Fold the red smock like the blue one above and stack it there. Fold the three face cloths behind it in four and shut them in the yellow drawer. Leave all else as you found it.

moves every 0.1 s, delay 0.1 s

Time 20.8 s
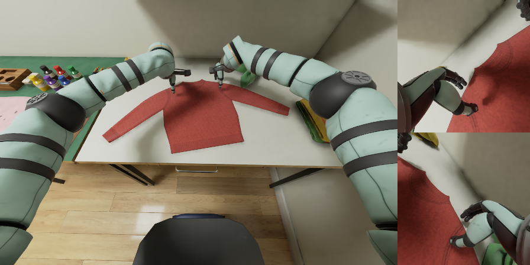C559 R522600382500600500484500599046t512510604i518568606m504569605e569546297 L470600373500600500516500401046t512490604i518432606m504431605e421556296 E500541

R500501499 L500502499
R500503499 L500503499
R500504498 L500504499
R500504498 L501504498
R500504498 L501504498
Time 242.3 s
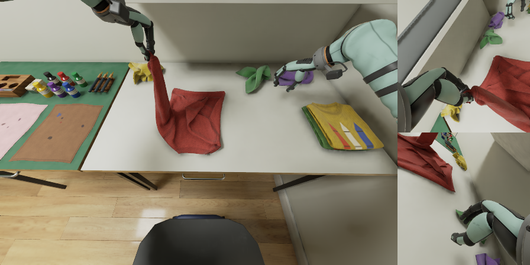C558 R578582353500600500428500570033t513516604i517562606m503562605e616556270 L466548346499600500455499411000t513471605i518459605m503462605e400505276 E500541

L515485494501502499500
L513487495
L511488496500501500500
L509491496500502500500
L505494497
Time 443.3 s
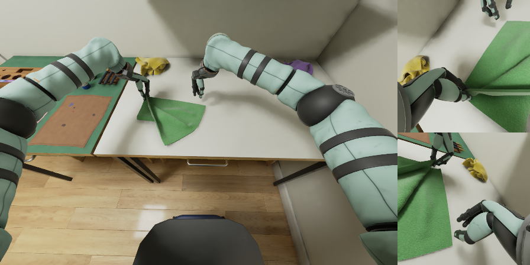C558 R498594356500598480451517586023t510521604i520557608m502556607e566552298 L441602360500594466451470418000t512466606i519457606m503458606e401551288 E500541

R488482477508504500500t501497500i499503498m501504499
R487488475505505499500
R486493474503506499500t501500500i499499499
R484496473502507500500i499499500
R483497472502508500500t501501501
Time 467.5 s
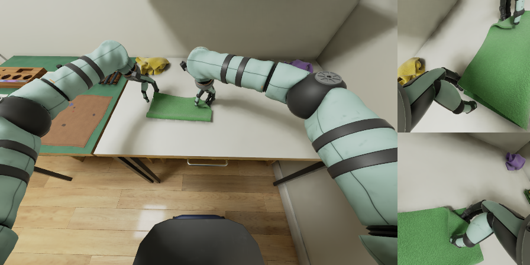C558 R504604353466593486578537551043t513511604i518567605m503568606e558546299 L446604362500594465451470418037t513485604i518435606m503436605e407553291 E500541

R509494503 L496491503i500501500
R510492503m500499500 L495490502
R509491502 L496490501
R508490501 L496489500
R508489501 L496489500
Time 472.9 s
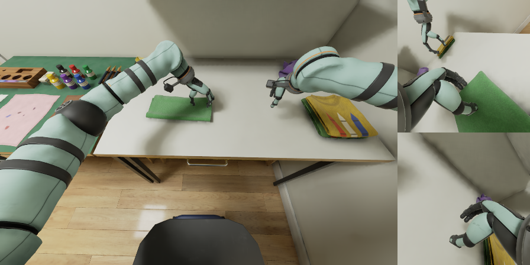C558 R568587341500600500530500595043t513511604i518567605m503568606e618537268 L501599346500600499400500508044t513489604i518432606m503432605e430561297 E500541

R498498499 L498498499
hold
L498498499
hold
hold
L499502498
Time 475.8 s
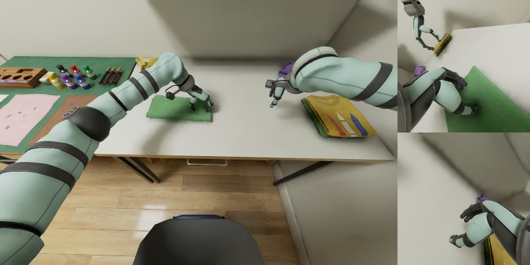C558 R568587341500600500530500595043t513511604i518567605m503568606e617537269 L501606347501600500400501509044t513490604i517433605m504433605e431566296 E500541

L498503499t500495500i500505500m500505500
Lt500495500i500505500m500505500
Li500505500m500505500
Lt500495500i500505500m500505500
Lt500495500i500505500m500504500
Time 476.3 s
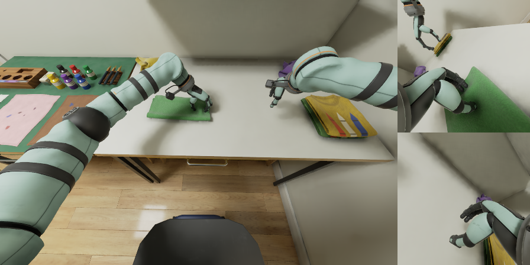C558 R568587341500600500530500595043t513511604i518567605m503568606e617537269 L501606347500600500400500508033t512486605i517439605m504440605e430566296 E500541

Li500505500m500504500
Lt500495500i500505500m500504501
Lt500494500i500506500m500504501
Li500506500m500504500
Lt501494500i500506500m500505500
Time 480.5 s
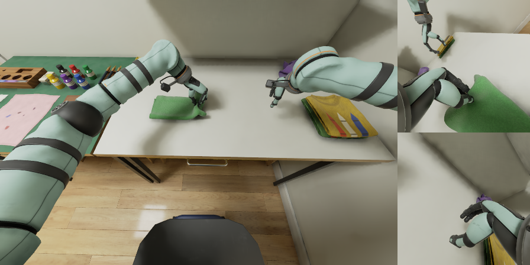C558 R568587341500600500530500595043t513511604i518567605m503568606e617537268 L499597346500600500400500509002t513473605i518459605m503458605e428561297 E500541

Li494530480
hold
L499498499
L496495499500500499500
L493492498500500497500
L491490499500500496500
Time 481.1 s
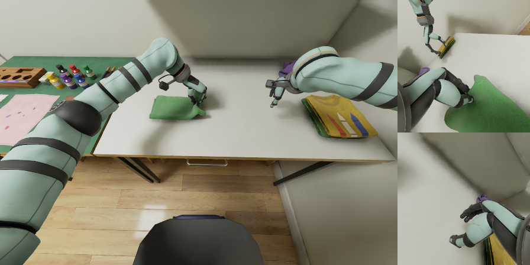C558 R568587341500600500530500595043t513511604i518567605m503568606e617537268 L498596346501600500400501509002t513473605i519459605m503459605e427561296 E500541

L489488499500500495500
L488487499500500494500
L488487499500500494500
L488488499500500494500
L487490499500500494500
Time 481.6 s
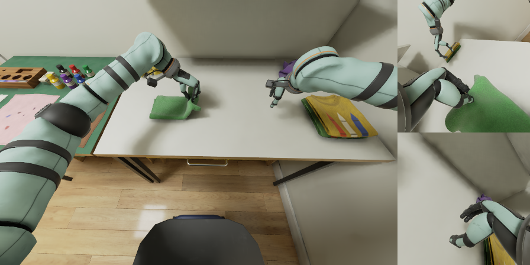C558 R568587341500600500530500595043t513511604i518567605m503568606e617537268 L492590346512599500401512508002t513473605i519458605m503458606e419562295 E500541

L485493499500500493500
L484496499500500492500
L483498500500501491500m502516490
L483499500499501490500
L483500499499500490500
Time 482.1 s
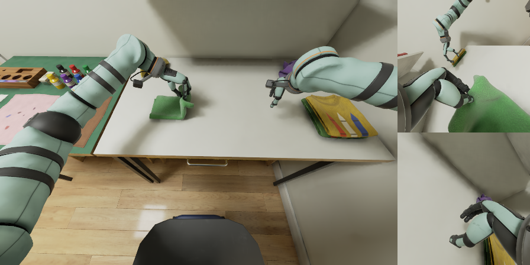C558 R568587341500600500530500595043t513511604i518567605m503568606e617537268 L485588347526597500404526509002t513472605i519458605m503458606e414565292 E500541

L484501499500500491500t506456473
L486500499500500493500
L489499499500500495500
L494499499
L498499499500500499500
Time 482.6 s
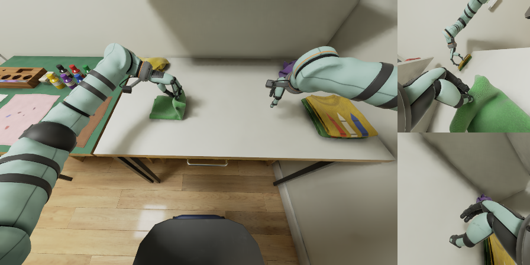C558 R568587341500600500530500595043t513511604i518567605m503568606e618537268 L478588347539592499408539509001t513472605i519458606m503458606e408570288 E500541

hold
L500499499
L499499499
L497500499
L494502499500500498500
L492503499500500497500
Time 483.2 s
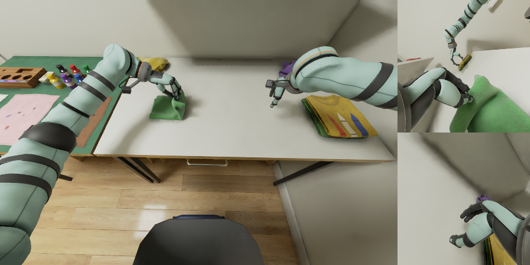C558 R568587341500600500530500595043t513511604i518567605m503568606e617537268 L477589347539592499408539509001t513472605i519458606m503458606e408570288 E500541

L491504499500500497500
L490504499500500497500
L489505500500500496500
L489505500501500496500
L490505499501500497500
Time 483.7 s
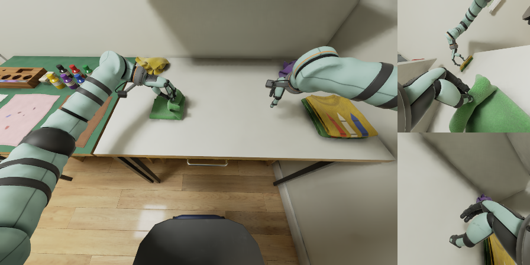C558 R568587341500600500530500595043t513511604i518567605m503568606e617537268 L472592348545589499411545508001t513472605i519458606m503457606e407573285 E500541

L491506499500500497500
L492506499
L492507499500500498500
L492508499500500498500
L492507499500500498500
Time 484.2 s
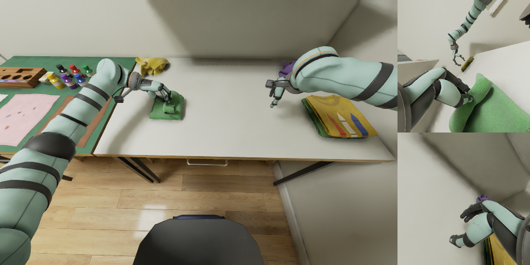C558 R568587341500600500530500595043t513511604i518567605m503568606e617537268 L467596348549587500413549509001t513472605i519458606m503457606e405576283 E500541

L493506499500500498500
L494506499500500498500
L496505499
L498502499
hold
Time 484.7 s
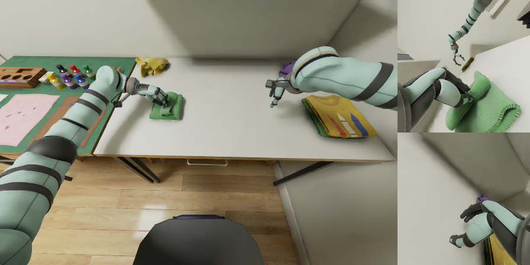C558 R568587341500600500530500595043t513511604i518567605m503568606e618537268 L464600348552585500415552509001t513471605i519458606m503457606e406578282 E500541

hold
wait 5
L501497498t505461478i495527484m501514491
L502496498t502480492i498508496m500499497
L502495499t500507499i500483501m500484499
L501495499t499517500i500477499m500481499
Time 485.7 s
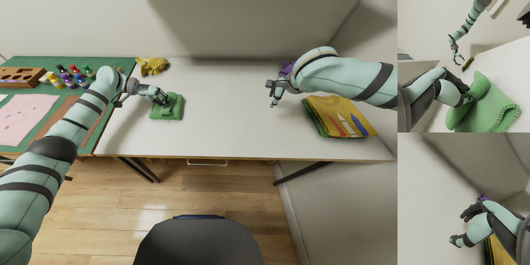C558 R568587341500600500530500595043t513511604i518567605m503568606e617537268 L464600348552585500415552509002t513471605i519456606m504456607e405578282 E500541

L501496498t500521500i499476498m500482499
Li499484498m500486499
Lt500506500i499495500m500493500
hold
Lt500499500
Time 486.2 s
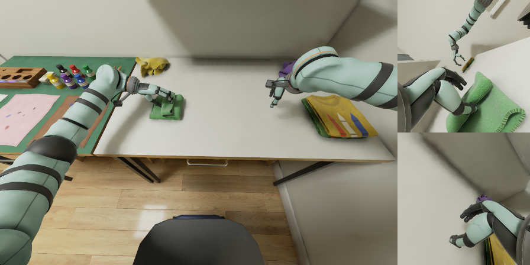C558 R568587341500600500530500595043t513511604i518567605m503568606e618537268 L465599348552585500415552509045t513490604i518431605m503432605e405578282 E500541

Lt500499500
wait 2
L496497499
L493495499500500501500
L491495499500500503500
L489495499500500504500
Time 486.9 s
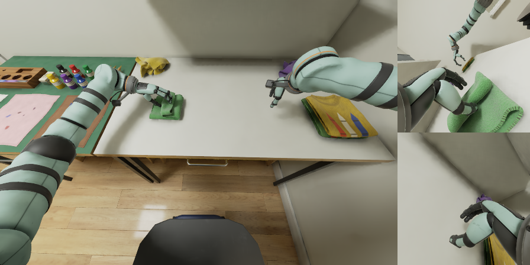C558 R568587341500600500530500595043t513511604i518567605m503568606e617537268 L463598348552586500415551509044t513489604i517432606m503432605e405577282 E500541

L489494500500500504500
L489493500500500504500
L488492499500500504500
L488492499500500504500
L489492500500500505500
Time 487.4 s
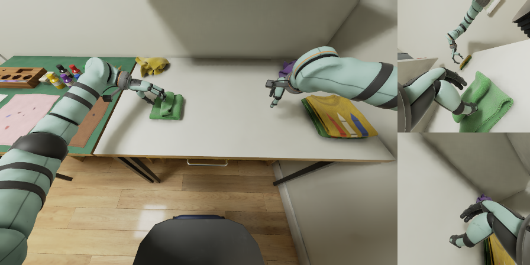C558 R568587341500600500530500595043t513511604i518567605m503568606e618537268 L457596349545589500411545508044t513489604i517432606m503432605e402573283 E500541

L490491500500500506500
L490490499500500507500
L489491499500500507500
L490490499500500507500
L490490499500500507500
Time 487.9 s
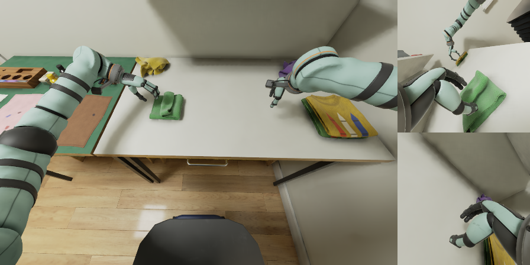C558 R568587341500600500530500595043t513511604i518567605m503568606e618537268 L450592349534594500406534508044t513489604i517432606m503432605e399568283 E500541

L491491499500500507500
L492491499500500507500
L492492499501500506500
L494493499500500504500
L497496499
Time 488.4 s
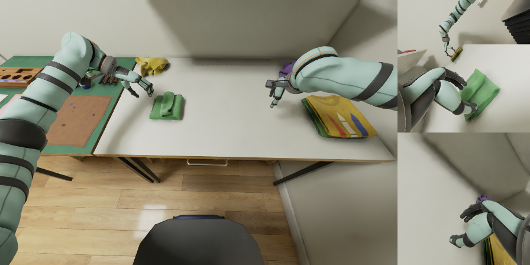C558 R568587341500600500530500595043t513511604i518567605m503568606e618537268 L445588349522598500403522508044t513489604i517432606m503432605e398562284 E500541

L499498499
hold
hold
L507498498501500503500t500506500i500495500m500495500
L514499497501500506500t500511500i500489500m500489500
L518499497500501509500t500511500i500489500m500489500
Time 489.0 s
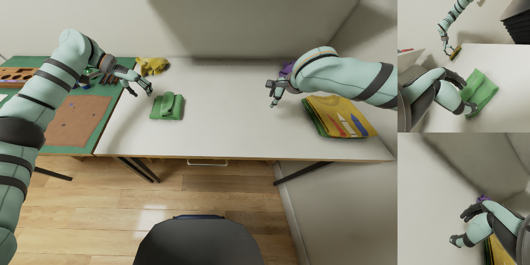C558 R568587341500600500530500595043t513511604i518567605m503568606e618537268 L445587349519598500402519509045t513490604i517432606m503432605e398561284 E500541

L521499497500501511500
L523500496500500512500
L523500496501500513500
L523501496501500513500
L522503496500500512500
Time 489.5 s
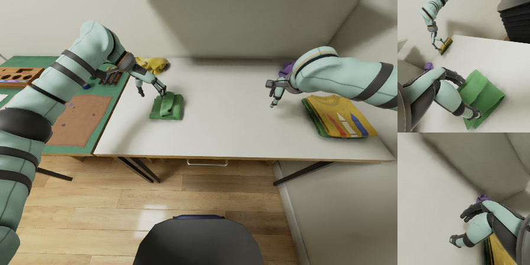C558 R568587341500600500530500595043t513511604i518567605m503568606e617537268 L456588348497600500400497509067t513500604i518421606m503421605e403558289 E500541

L519507497500500511500
L516511497500500509500
L512513497500500507500
L508515497501500506500
L504515497
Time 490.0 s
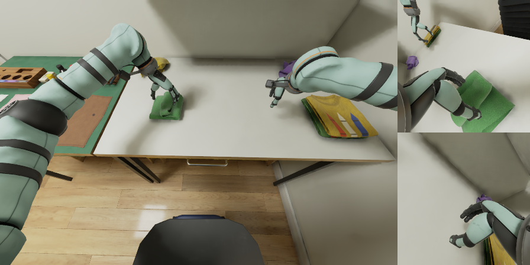C558 R568587341500600500530500595043t513511604i518567605m503568606e617537268 L466595347476597500403477509067t513501604i518421606m503421605e412557293 E500541

L501512498
L500506499
hold
hold
hold
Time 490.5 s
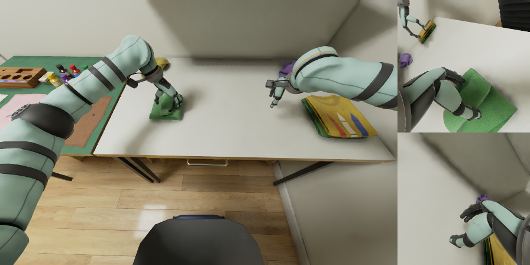C558 R568587341500600500530500595043t513511604i518567605m503568606e617537268 L467599347475597501404475509067t513501604i517421606m503421605e413559293 E500541

L496499499
L493500499499499500500
L491500499
L489499499
L489497498
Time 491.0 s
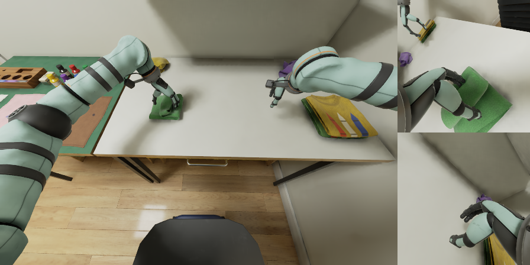C558 R568587341500600500530500595043t513511604i518567605m503568606e617537268 L464600347475597500404475509067t513501604i517421606m503421605e411560292 E500541

L488496499
L488494499
L489493499
L489492500
L490492500
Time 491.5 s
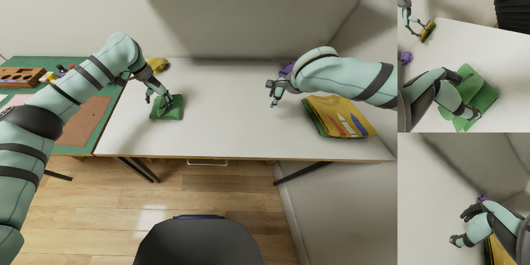C558 R568587341500600500530500595043t513511604i518567605m503568606e617537268 L458598347475597500404475509067t513501604i517421606m503421605e408559291 E500541

L490492499
L489493499
L488494499
L488494499
L488496500
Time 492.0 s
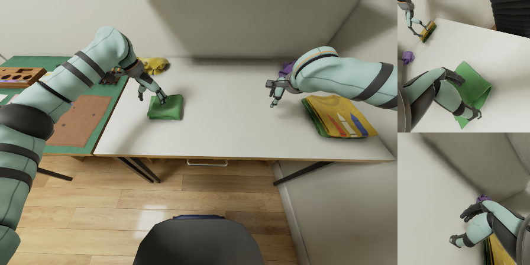C558 R568587341500600500530500595043t513511604i518567605m503568606e617537268 L452595347475597500404475509067t513501604i517421606m503421605e405557290 E500541

L488498500
L488498500
L488497500
L488497499
L489496499
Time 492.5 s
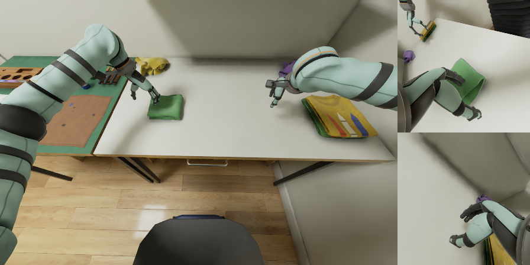C558 R568587341500600500530500595043t513511604i518567605m503568606e617537268 L445594348475597500404475509067t513501604i517421606m503421605e402556288 E500541

L489493499
L490492500
L491492500
L492491499
L493492499
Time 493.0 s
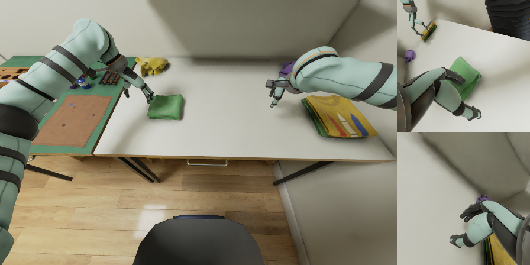C558 R568587341500600500530500595043t513511604i518567605m503568606e618537268 L439591348475597500404475509067t513501604i517421606m503421605e400554287 E500541

L494493499
hold
L499497499
hold
hold
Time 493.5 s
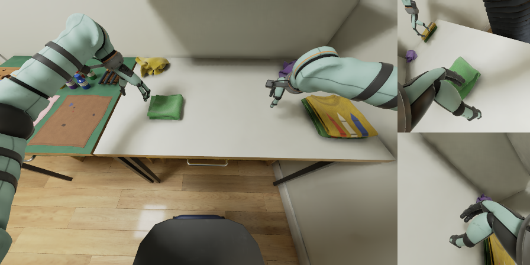C558 R568587341500600500530500595043t513511604i518567605m503568606e618537268 L437589348475597500404475509067t513501604i517421606m503421605e399552287 E500541

L502497496500497498500t500496500i500502500m500503500
L504494494500493496500t500491500i500507500m500508500
L506492492500490494500t500487500i500511500m500512500
L506491491500487492500t500488500i500511500m500512500
L507491490500486491500t500496500i500509500m500505500
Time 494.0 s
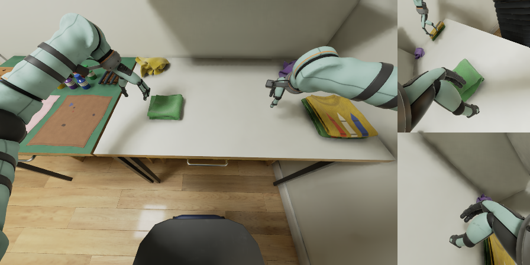C558 R568587341500600500530500595043t513511604i518567605m503568606e618537268 L440587346482598497402482497049t513491604i517429606m503430605e396553285 E500541

L507491490500486491500t500497500i500504500m500505500
L507491490499486491500t500498500m500502500
L508491490499486491500t501484497i500509498m500507498
L508491490500486491500t500498500i500502500m500501500
L507491489500486491500t500490498i500508498m500504499
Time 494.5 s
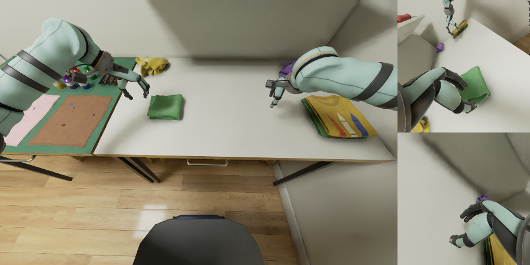C558 R568587341500600500530500595043t513511604i518567605m503568606e618537268 L445582341500600494405498470030t513481604i517439605m503438605e388554278 E500541

L507490489499486491500t499506501i500497501m500498501
L508490489499486491500
L508491490500486491500
L508492490500486491500
L508491489500487491500
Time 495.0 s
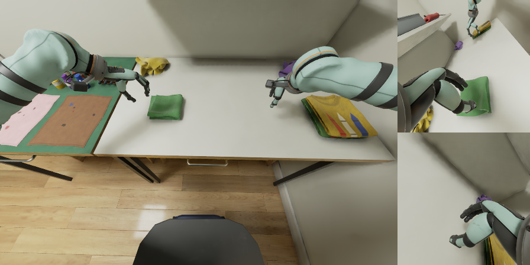C558 R568587341500600500530500595043t513511604i518567605m503568606e618537268 L450578335520598497419514443035t512485604i517437606m503436605e379554268 E500541

L508491489499487491500
L508492490497487491500
L508493492496488490500
L509494493494490489500
L509495493493490489500
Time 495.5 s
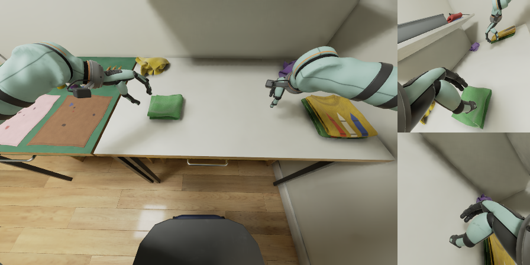C558 R568587341500600500530500595043t513511604i518567605m503568606e618537269 L455574331536593498437522426036t512485604i517437606m503436605e375553262 E500541

L510494493493490489500
L510494493493491488500
L509494493493491488500
L509494492493490489500
L510495492493490489500
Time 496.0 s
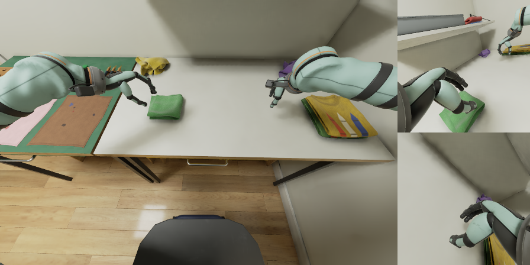C558 R568587341500600500530500595043t513511604i518567605m503568606e618537269 L461571327556583494457523413036t512485604i517437606m503436605e373553259 E500541

L510495493493491489500
L510495493493491489500
L510495492493490489500
L510495492493490488500
L510495493493490488500
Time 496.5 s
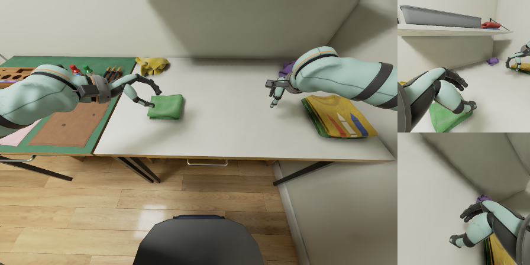C558 R568587341500600500530500595043t513511604i518567605m503568606e618537269 L467569324573568496479517404036t512485604i517437606m503436605e372552257 E500541

L510495493493490489500
L510495492493490489500
L510495492493490489500
L509496493493491489500
L508496494494493491500
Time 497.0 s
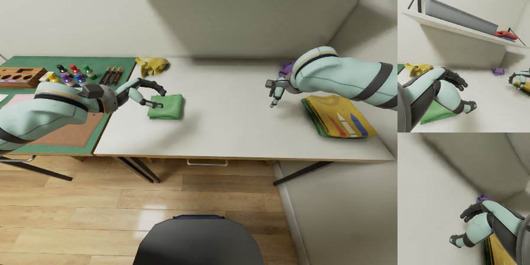C558 R568587341500600500530500595043t513511604i518567605m503568606e618537269 L473566320586551503500505400036t512485604i517437606m503436605e373558257 E500541

L507496495496494494500
L504497496498497496500e503506502
hold
hold
L500499499
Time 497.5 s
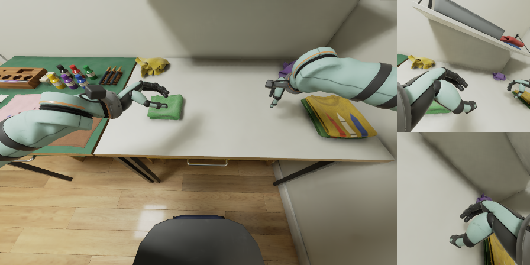C558 R568587341500600500530500595043t513511604i518567605m503568606e617537269 L475565319590543506507499400036t512485604i517437606m503436605e374563257 E500541

hold
B506495500
B517486500
L503500502500500501500 B529477500
B537470500
B542466500
